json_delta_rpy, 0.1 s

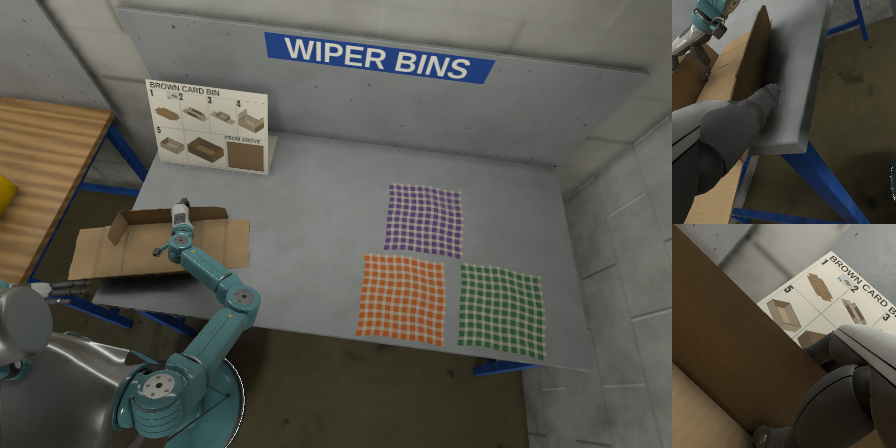R 613 44 847, 43 20 -88, 80 36 48, 29, tips 16 25 123, 21 68 125, 4 71 125. L 227 294 860, -13 -12 -98, -66 75 0, 28, tips 55 -104 74, 26 -140 101, 4 -153 102. Base. Camera 140 -542 1978, 44 5 -90, 21 -98 5

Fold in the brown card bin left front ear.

{"right": {"grip": 0.32}, "left": {"position": {"x": 6.6, "y": 2.5, "z": 0.8}, "grip": 0.30}}
